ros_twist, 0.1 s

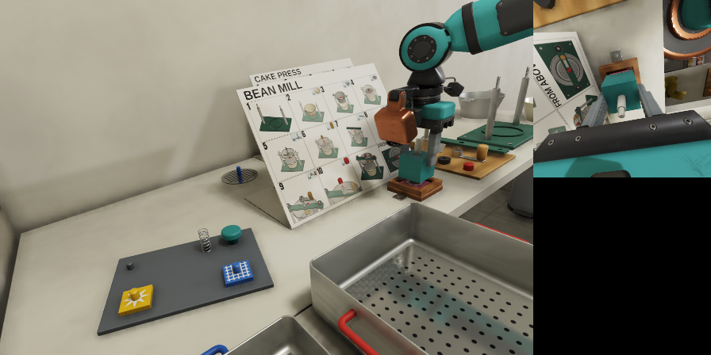R 378 -265 81, 0 0 -100, -51 86 0, 52. Camera 712 349 343, 0 -92 -40, -99 5 -11

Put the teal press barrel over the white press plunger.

twist: {linear: {x: -0.002, y: -0.009, z: -0.026}, angular: {x: 0.00, y: 0.00, z: 0.00}}
gripper: {position: 0.041}
